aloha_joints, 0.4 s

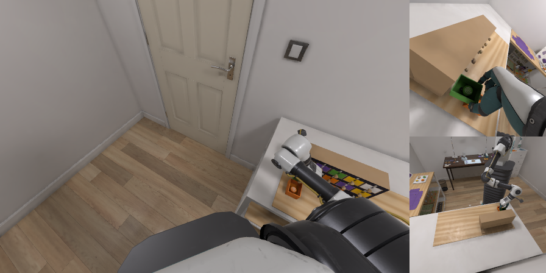R joints -21 48 108 24 -111 147, 211 -525 82, 3 -1 -100, -70 -71 -2, 31, tips 15 15 124, 15 76 125, 7 45 63, -10 43 56, -22 42 51. Torso joints 449. Base. Camera 61 -30 745, 59 -19 -78, -31 -95 0
[-0.367, 0.839, 1.888, 0.412, -1.945, 2.558, 0.32, 0.015, 0.015, 0.124, 0.015, 0.076, 0.125, 0.007, 0.045, 0.063, -0.010, 0.043, 0.056, -0.022, 0.042, 0.051, 0.449, 0.000, 0.000, 0.000]

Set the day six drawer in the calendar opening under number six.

[-0.366, 0.899, 1.879, 0.504, -1.935, 2.522, 0.16, 0.016, 0.030, 0.122, 0.017, 0.061, 0.122, 0.007, 0.045, 0.062, -0.011, 0.044, 0.055, -0.021, 0.041, 0.051, 0.449, 0.000, 0.000, 0.000]
